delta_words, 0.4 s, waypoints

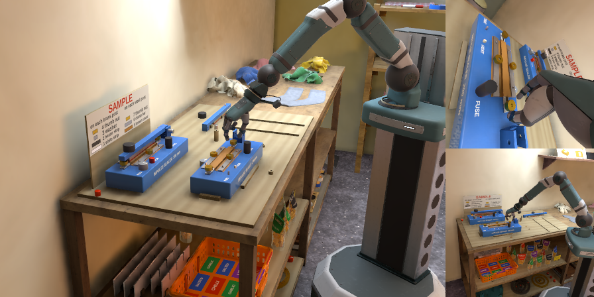R 43 589 1592, -10 98 19, -88 0 -48, 19, tips 15 23 124, 15 71 125, 6 43 74. Base. Camera 701, 0 37 93, 100 -1 0

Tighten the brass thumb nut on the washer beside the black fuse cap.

R left 1 down 13 away 1 tipaway 0 close 1t500500500i500500500m500500499 B500500500
